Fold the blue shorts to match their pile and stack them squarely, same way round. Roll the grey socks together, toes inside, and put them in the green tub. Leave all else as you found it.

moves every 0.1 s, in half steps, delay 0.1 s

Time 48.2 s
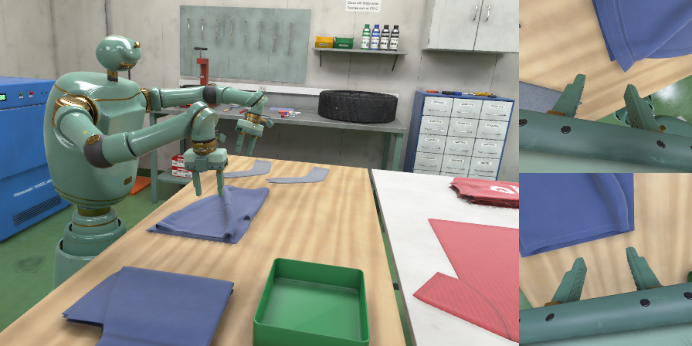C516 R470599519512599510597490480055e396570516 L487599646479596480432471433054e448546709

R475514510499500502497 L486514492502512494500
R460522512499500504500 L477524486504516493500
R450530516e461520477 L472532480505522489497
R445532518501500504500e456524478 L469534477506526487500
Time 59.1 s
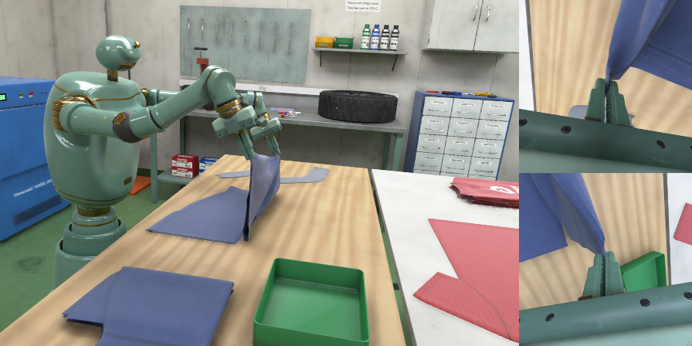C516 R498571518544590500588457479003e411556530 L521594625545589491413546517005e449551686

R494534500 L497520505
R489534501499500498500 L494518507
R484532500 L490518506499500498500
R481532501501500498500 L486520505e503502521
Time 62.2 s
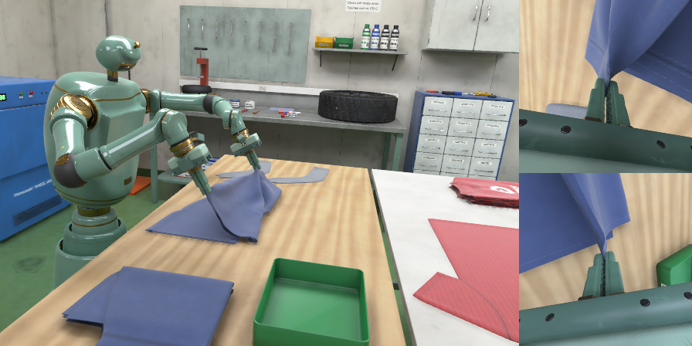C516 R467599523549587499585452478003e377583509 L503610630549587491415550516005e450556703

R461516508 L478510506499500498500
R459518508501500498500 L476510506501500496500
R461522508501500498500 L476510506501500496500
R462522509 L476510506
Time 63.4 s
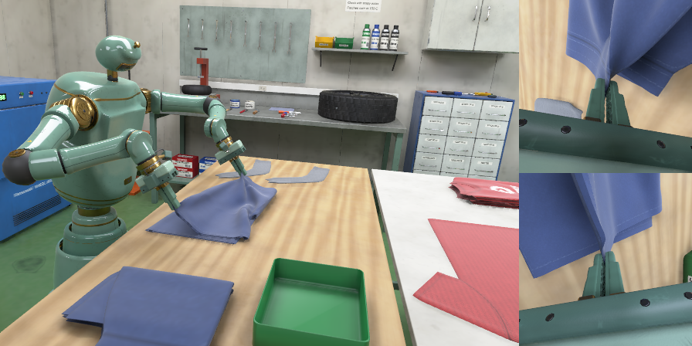C516 R443614528554584498582447478003e348579502 L489618633555583489419556516005e449560710

R467530506499500498500 L482518504
R469530506499500496500 L482518504499500496500
R469530506 L482518504
R474528505501500498500e483464495 L484516504501500496500
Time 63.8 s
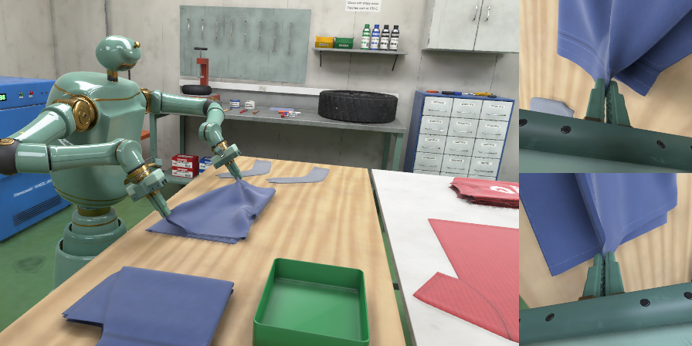C516 R436621529556583497581445479003e340572501 L485623634557581488420559515005e448563711

R480524505501500498500e484492500 L489514503501500496500e500504500
R484516504e484514504 L491512502e500502500
R489510501e486522507 L495506503e500502500
R494504500
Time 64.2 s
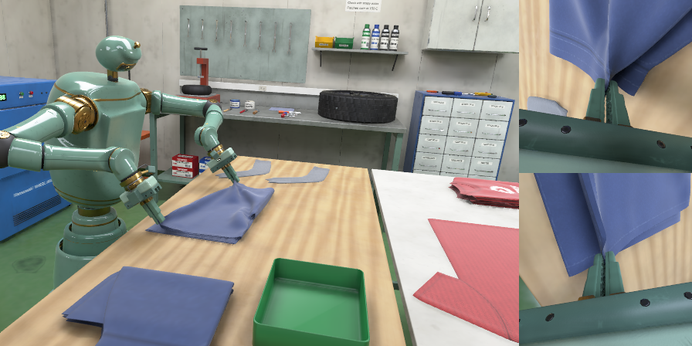C516 R432626530557582497580444478003e336569500 L483626634559580489422560515005e448564711

R496500499498500499500
R498500499
hold
hold
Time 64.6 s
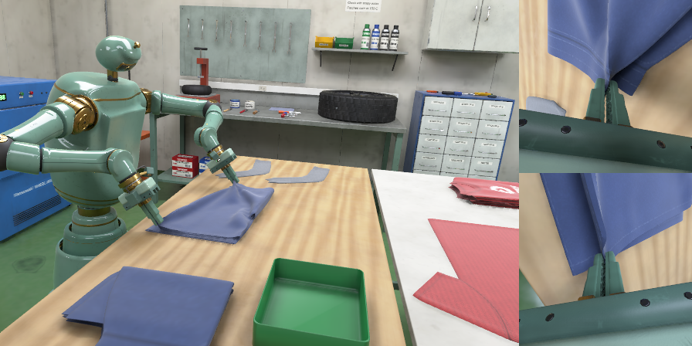C516 R431627530557582497580444479003e335571501 L483627634559580489422560515005e448564711

hold
R496502499 L498502501
R494504500 L496504501
R494506500 L496506501
R494504500500500500516 L496504501501500498514
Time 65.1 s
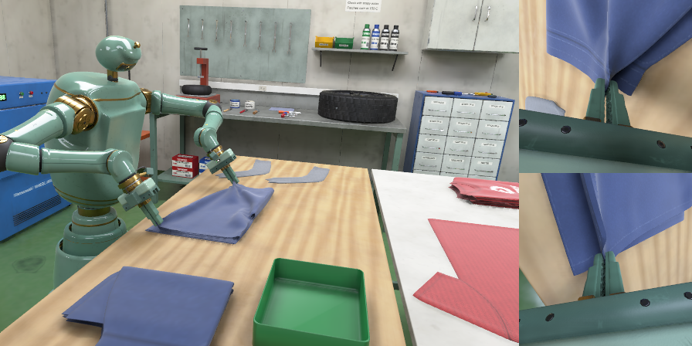C516 R431628530557582497580444479003e334571501 L482627634559580489422560515005e448565711

R494500500 L493500502
R491496502500500500516 L491496502498500499517
R489496503 L491494502
R489494501 L489494503500500500503
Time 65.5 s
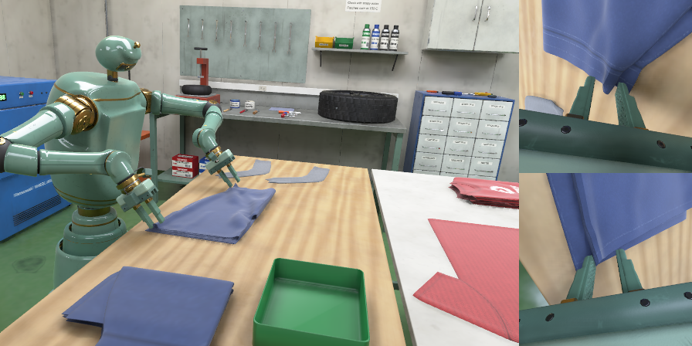C516 R429628530557582497580444479030e333573502 L481628635560580488422561515030e448565712

R492488500501500502500 L488486507502498501500
R490480497501500504508 L482476512501496502506
R487466494502500509500 L476462519500492506500
R486454492503500513504 L475452524500488508503
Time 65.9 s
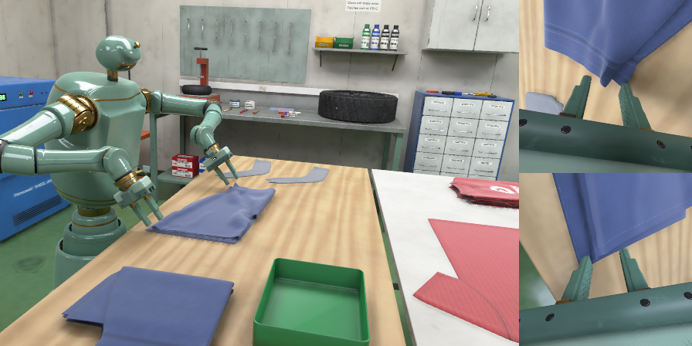C516 R427625530556583497581445479038e330574502 L478625636559580490421560514039e448563713

R489450489504504516500 L483450524501482513500
R493452488505510514500 L492454523500478516503
R499452487505514512500 L497458518497476518500
R504452486505518512505 L499460518497474518500
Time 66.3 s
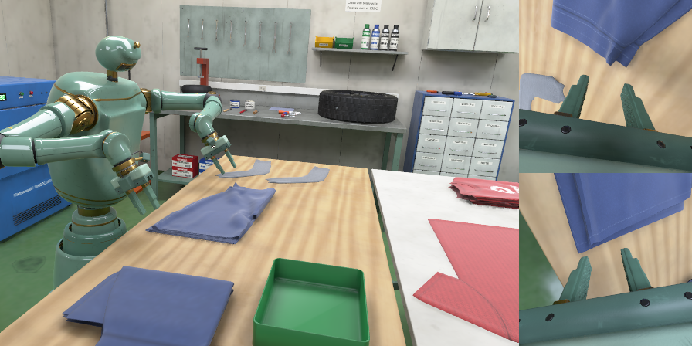C516 R425616528547588498585454474042e332569501 L475614641553585496415553504045e447555715

R510456486505520514500 L502462517497474518500
R514458487505520514503 L502462515498474516505
R518458488505520512500 L505466512498474516500
R522460489505520512500 L510470511497474518500
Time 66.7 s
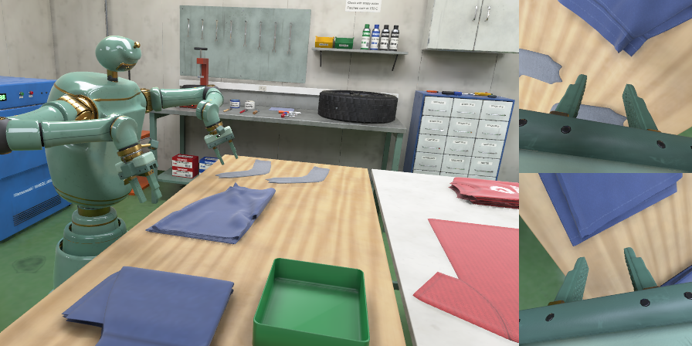C516 R427606525538593496585464461050e339557499 L475606645541591503410541486050e447547715

R528462487505520512500 L514474510497474518500
R534466488505518512504 L519478507497474518504
R536472491506518510500 L521484506498476516500
R536474491506516510500 L524488504496478514500
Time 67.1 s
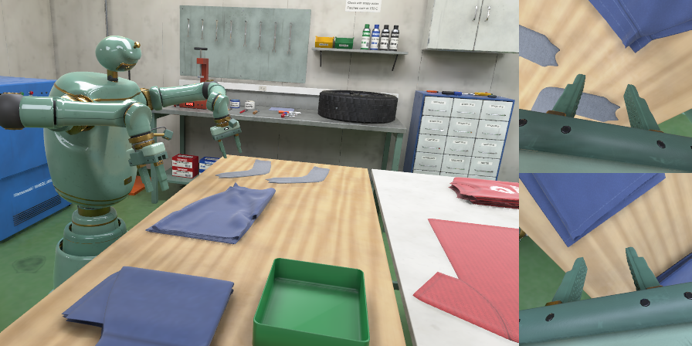C516 R433598522528596495581474447054e350541500 L478600647527596508410528467054e447542713

R529480493504512507500 L520494501497484510500
R521488497501508504500 L515498500498490506500
R509494498
R502496499
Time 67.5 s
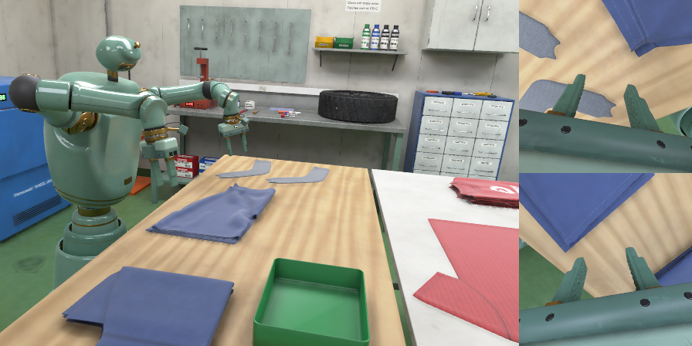C516 R439594520521598495576480439054e359532503 L482599647518598509413520455054e447541711

L500498500500500500500
L500498500
hold
hold
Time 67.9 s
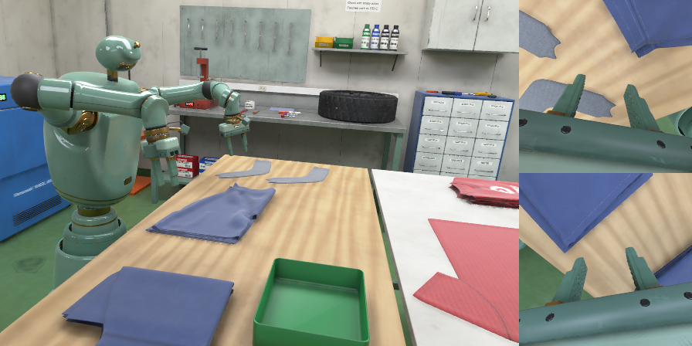C516 R440594520522598495576480438054e359531504 L483599647518598509413520455054e447541710

B501500500
B504499499
B507498499
B509497500
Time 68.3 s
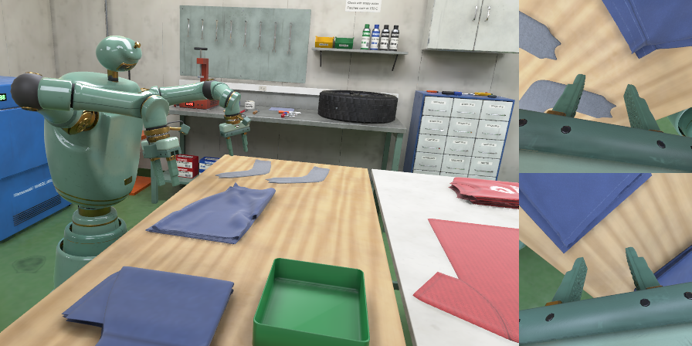C516 R441594520522597495576480438054e359531503 L483599646518598509413520455054e448541710

B512496500
B515495500
R500500500 B517495500
B519494500
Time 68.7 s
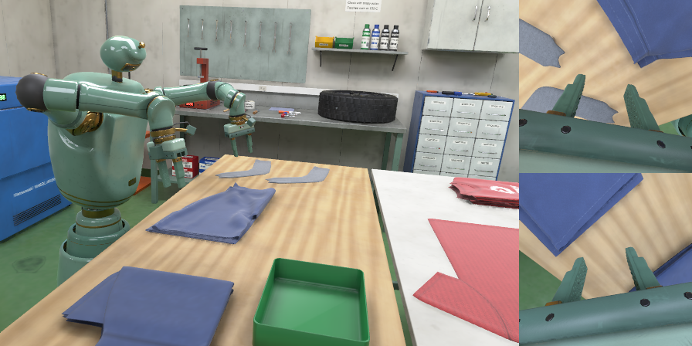C516 R446594517522597495576480438054e364531501 L489599643518598509413520455054e453541707

B520494500
B522493500
B523493499
B523493499
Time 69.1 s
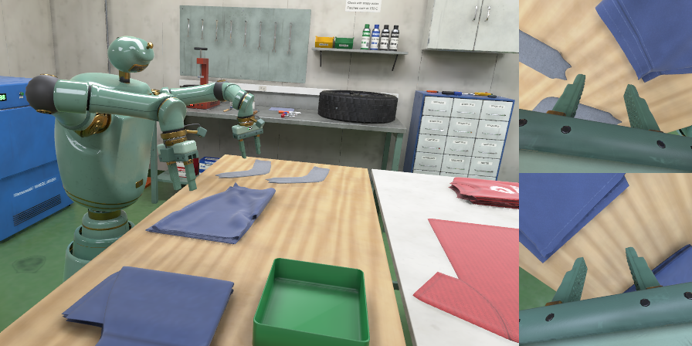C516 R454594512522597495576480438054e372531496 L497599639518598509413520455054e461541703

B523492500
B523493500
B523493500
B522493500
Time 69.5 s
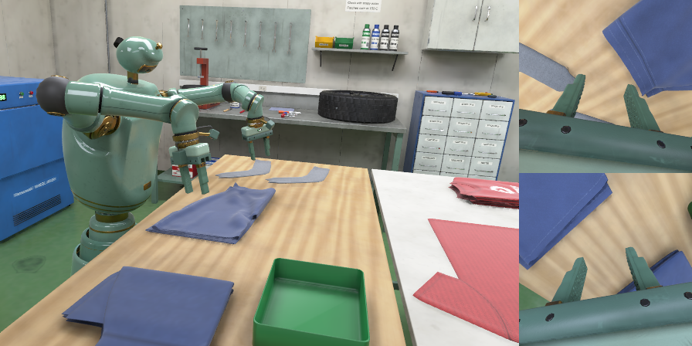C516 R463594507522597495576480438054e381531491 L507599633518598509413520455054e470541697

B520493499
B519494499
B517495500
B515496500
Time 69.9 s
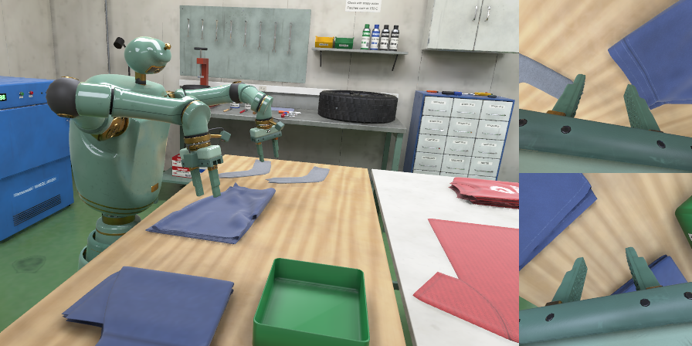C516 R471594502522597495576480438054e390531486 L515599629518598509413520455054e479541693

B512496500
B510497500
B507498500
B504498500
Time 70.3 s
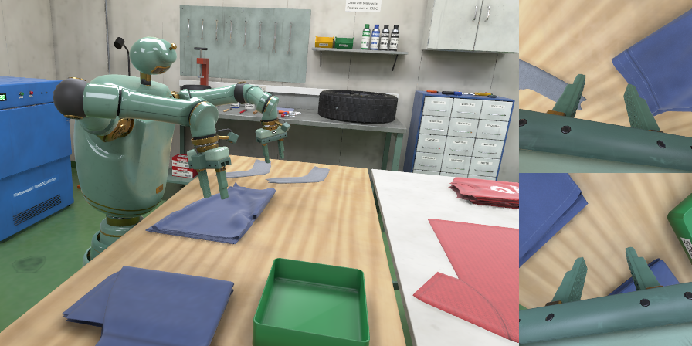C516 R476594500522597495576480438054e395531483 L519599626518598509413520455054e484541690

hold
hold
hold
hold
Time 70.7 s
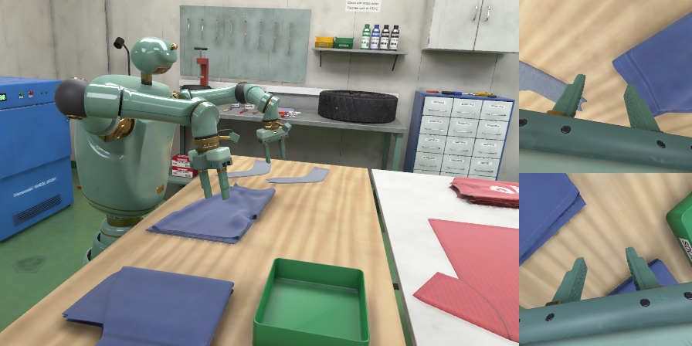C516 R477594499522597495576480438054e396531483 L520599626518598509413520455054e485541689

hold
hold
R498498499
R497498497500504500500
R492498492502508499500
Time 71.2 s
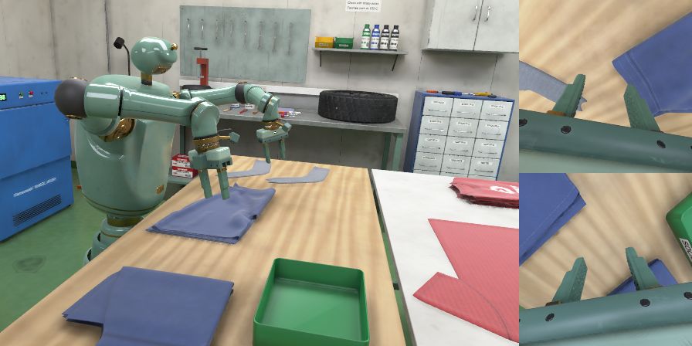C516 R477594499522597495576480438054e396531483 L520599626518598509413520455054e485541689

R489498487503512497500
R484500483505516497500e478506496
R480502480507520498500e474508495
R479502478509524496500e471512494
